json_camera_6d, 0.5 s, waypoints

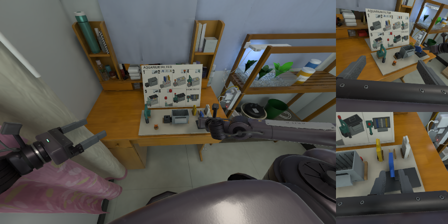R 218 38 660, 6 -16 99, 100 -2 -7, 26. L -266 56 391, 52 -39 76, 85 29 -44, 110. Base. Camera 619, 0 -67 -74
{"right": {"position": [0.218, 0.038, 0.660], "rotation": [-0.028, -0.987, -0.155, 0.998, -0.018, -0.067], "gripper": 0.026}, "left": {"position": [-0.266, 0.056, 0.391], "rotation": [0.047, -0.875, -0.482, 0.850, 0.288, -0.440], "gripper": 0.110}, "base": [0.000, 0.000, 0.000]}

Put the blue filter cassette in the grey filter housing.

{"right": {"position": [0.218, 0.041, 0.689], "rotation": [-0.032, -0.991, -0.130, 0.998, -0.024, -0.061], "gripper": 0.026}, "left": {"position": [-0.266, 0.056, 0.391], "rotation": [0.048, -0.875, -0.481, 0.851, 0.288, -0.440], "gripper": 0.110}, "base": [0.000, 0.000, 0.000]}
